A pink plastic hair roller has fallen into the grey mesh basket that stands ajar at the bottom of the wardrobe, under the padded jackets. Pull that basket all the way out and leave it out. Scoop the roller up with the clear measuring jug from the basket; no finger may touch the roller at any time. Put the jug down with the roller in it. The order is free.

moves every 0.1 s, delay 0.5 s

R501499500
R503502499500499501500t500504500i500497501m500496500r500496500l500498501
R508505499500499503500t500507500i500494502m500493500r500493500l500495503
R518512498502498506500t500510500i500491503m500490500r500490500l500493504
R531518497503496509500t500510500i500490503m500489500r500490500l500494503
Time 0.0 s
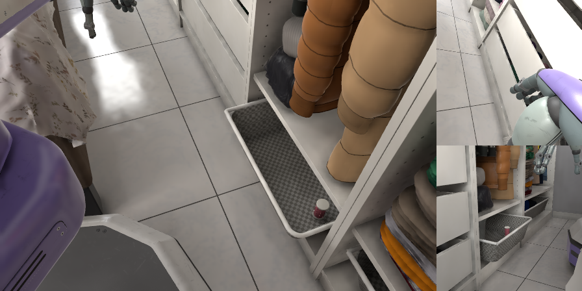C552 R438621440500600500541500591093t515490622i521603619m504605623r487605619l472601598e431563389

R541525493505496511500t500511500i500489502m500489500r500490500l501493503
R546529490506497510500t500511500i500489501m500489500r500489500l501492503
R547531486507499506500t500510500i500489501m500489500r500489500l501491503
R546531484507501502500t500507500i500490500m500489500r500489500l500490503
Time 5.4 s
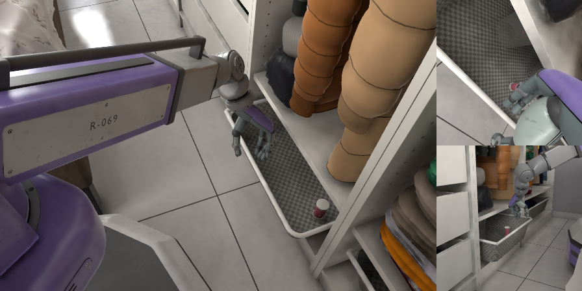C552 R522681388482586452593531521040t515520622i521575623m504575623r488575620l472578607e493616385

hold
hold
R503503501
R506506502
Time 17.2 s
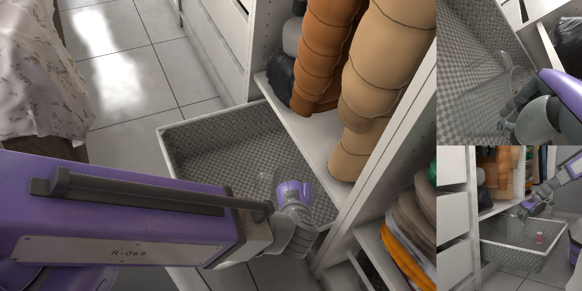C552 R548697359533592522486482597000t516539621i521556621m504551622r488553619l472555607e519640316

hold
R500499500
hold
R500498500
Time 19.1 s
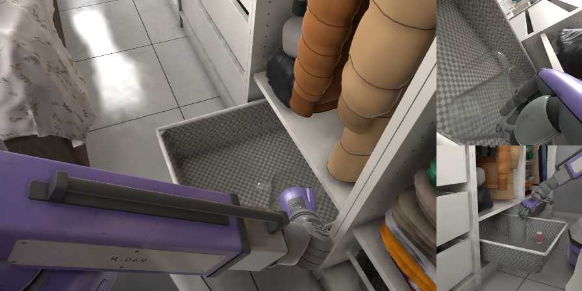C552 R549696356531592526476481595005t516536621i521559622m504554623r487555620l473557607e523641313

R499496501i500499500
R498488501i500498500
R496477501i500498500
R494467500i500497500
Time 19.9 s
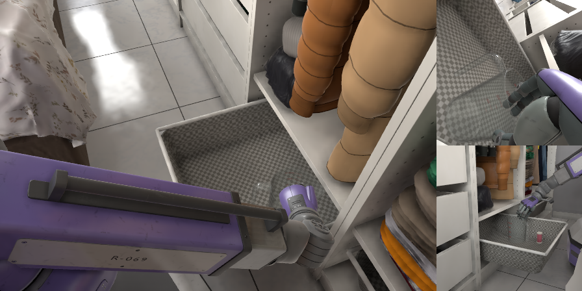C552 R548694356531592526476481595031t515525622i521573623m504570623r487571620l472572608e523639313

R474501552503504500500
R476507551503506499500
R478514548502509497500
R483520541499513495500
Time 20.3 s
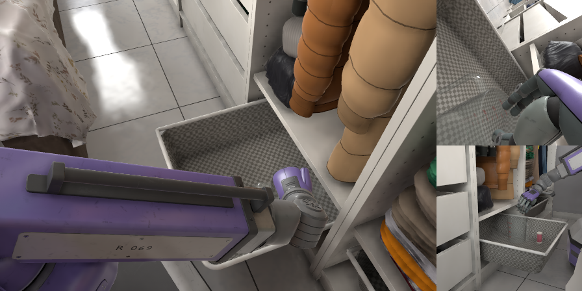C552 R543683363530592526477480595030t515525622i521570623m504570623r487571620l472572608e518629317

R487523532497516493500
R491520521495517492500
R494515512494517491500
R496511507493517491500
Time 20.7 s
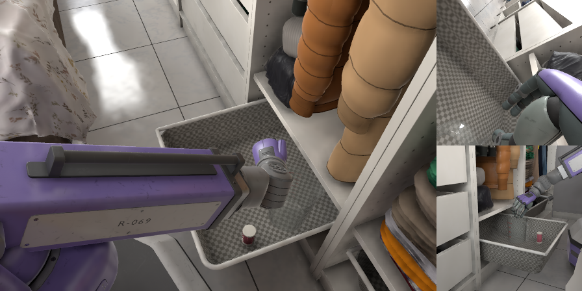C552 R533684383532591527483478596030t515525622i521570623m504570623r487571620l472572608e507630332

R498509503493517491500
R498507501493516491500
R498506499494516490500
R498504499495516490500
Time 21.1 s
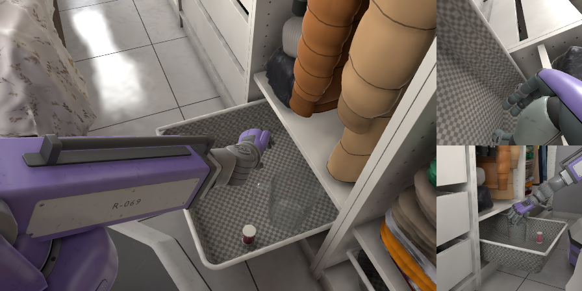C552 R529692394545588514502483599030t515525622i521570623m504570623r487571620l472572608e495636345

R498504498495516490500
R497504498494516491500
R497504498493517492500
R497503498493518493500
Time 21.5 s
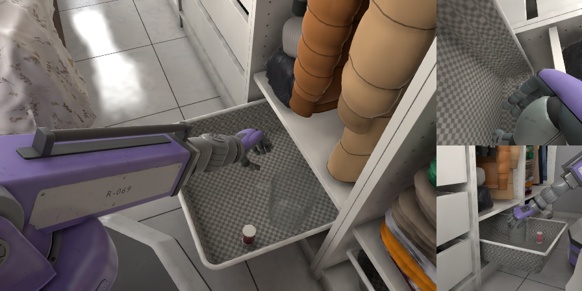C552 R528696394556582494523492597030t515525622i521570623m504570623r487571620l472572608e485639354

R498503498493518493500
R498502498493518494500
R498502499493518494500
R498501500493518495500
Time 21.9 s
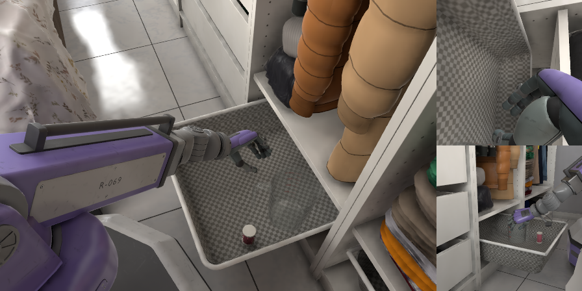C552 R528697393563574475543494590030t515525622i521570623m504570623r487571620l472572608e477643362

R499501500492518495500
R499501499492518496500
R499501499492518496500
R499501500492518496500
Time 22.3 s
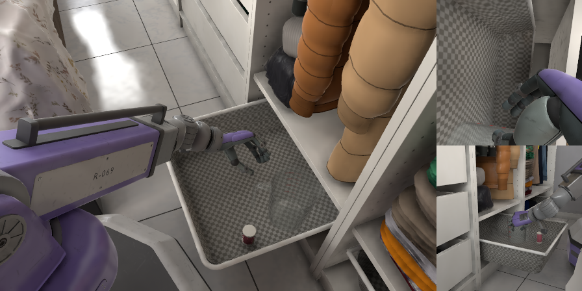C552 R526698391560565453563497577030t515525622i521570623m504570623r487571620l472572608e472647372

R500500500492518497500
R499501500492518497500
R499501499492518497500
R499501500492517497500
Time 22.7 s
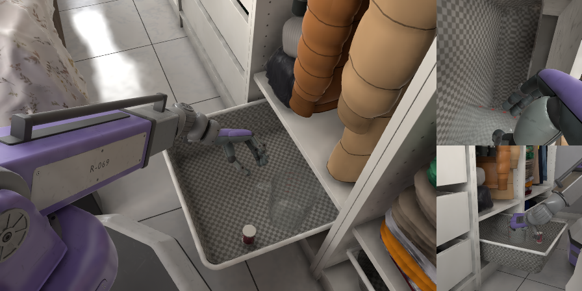C552 R525698390550555434580499560030t515525622i521570623m504570623r487571620l472572608e471652385

R500500500493515497500
R500500500495512498500
R500499499497507499500
hold
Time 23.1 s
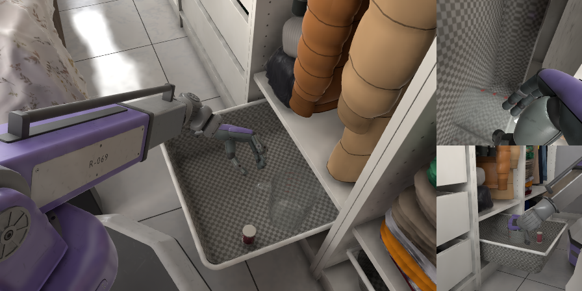C552 R524698389534545418592501538030t515525622i521570623m504570623r487571620l472572608e474657398

hold
hold
hold
hold
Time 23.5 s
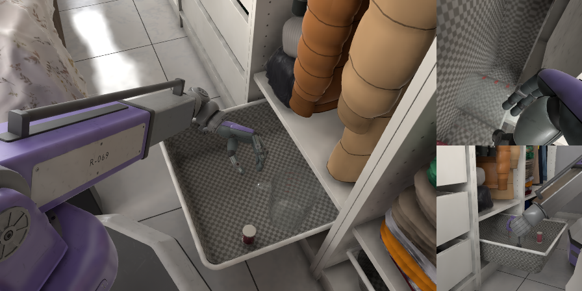C552 R524698389519537409598500520030t515525622i521570623m504570623r487571620l472572608e479662408

R501500500
hold
hold
R500500499
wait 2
R500503496
R501507490499501500500
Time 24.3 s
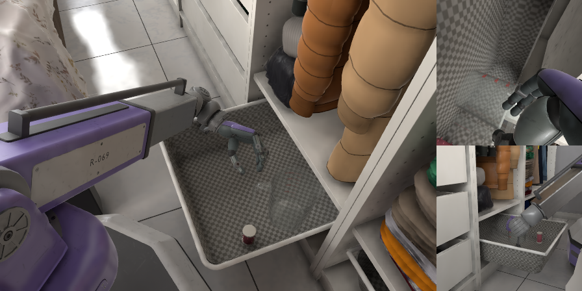C552 R524698389518537409598500519030t515525622i521570623m504570623r487571620l472572608e480662409

R502513483499502500500
R503517479498503500500
R502517479
R502514482
R502512484
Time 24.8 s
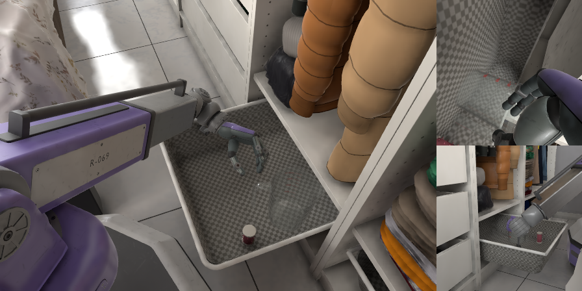C552 R524699388518536409598500519030t515525622i521570623m504570623r487571620l472572608e480663408

R502512485t500502500i500499500m500499500r500497500l500501500
R502510487t500506500i500496500m500496500r500494500l500498500
R502508490r500494500
R501505494t500505500i500496500m500496500r500494500
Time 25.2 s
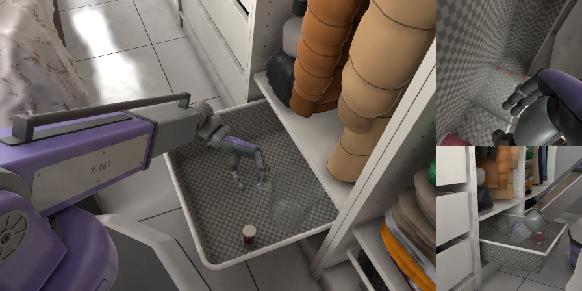C552 R525706380515534407599500516030t515525622i521570623m504570623r487571620l472572608e482669403

Rt500505500i500496500m500495500r500494500l500497500
Rt500505500i500496500r500494500l500497500
R500499500t500505500i500495499m500495500r500494500
Rt500504500i500495499m500495500r500494500l500497500
